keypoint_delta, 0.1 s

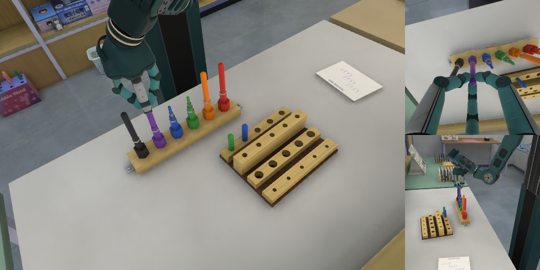R -167 376 413, 0 100 0, 99 0 -14, 10, tips 0 -13 152, 12 7 152, -11 7 152. Camera 546, -9 77 64, 99 11 0

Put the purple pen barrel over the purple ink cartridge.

R499499500495500500504500499t500499499i500500499m500500499
